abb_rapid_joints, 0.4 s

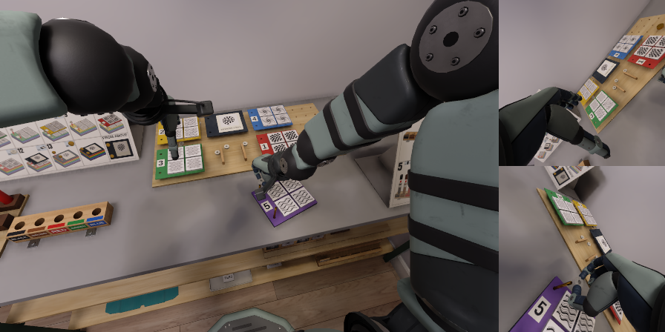R joints 148 1 10 128 -2 16 -12, 467 -124 873, 0 0 -100, 95 30 1, 6, tips 14 25 91, 15 51 92, 6 37 57, -8 32 50. L joints 158 13 53 109 53 -19 3, 476 61 1069, 0 0 -100, -100 0 0, 81, tips 13 10 103, 18 -89 104, 3 -89 105, -11 -90 102. Torso joints 645. Base. Camera 128 -16 1373, 62 -13 -77, -21 -98 0
T_ROB_R: MoveAbsJ [148.2,0.7,9.7,128.2,-1.5,16.4,-11.6], vmax, fine, tool0;
T_ROB_R: g_MoveTo 6.0;
T_ROB_R: Set_thumb [14.2,25.1,90.5];
T_ROB_R: Set_index [15.5,50.6,91.5];
T_ROB_R: Set_middle [5.6,36.8,56.5];
T_ROB_R: Set_ring [-8.4,31.7,49.6];
T_ROB_L: MoveAbsJ [157.8,12.7,53.1,109.4,53.1,-19.3,3.0], vmax, fine, tool0;
T_ROB_L: g_MoveTo 80.6;
T_ROB_L: Set_thumb [12.6,10.3,103.3];
T_ROB_L: Set_index [17.8,-89.0,104.3];
T_ROB_L: Set_middle [3.4,-89.5,105.3];
T_ROB_L: Set_ring [-10.6,-90.1,102.1];
Set_torso [645.4];
Set_base [0.0,0.0,0.0];

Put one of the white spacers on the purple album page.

T_ROB_R: MoveAbsJ [148.1,-0.2,10.5,128.0,-0.8,15.7,-10.4], vmax, fine, tool0;
T_ROB_R: g_MoveTo 0.0;
T_ROB_R: Set_thumb [14.3,27.5,89.7];
T_ROB_R: Set_index [16.0,47.4,90.2];
T_ROB_R: Set_middle [5.6,36.8,56.4];
T_ROB_R: Set_ring [-8.4,32.2,50.3];
T_ROB_L: MoveAbsJ [157.9,12.8,53.1,109.4,53.1,-19.3,3.1], vmax, fine, tool0;
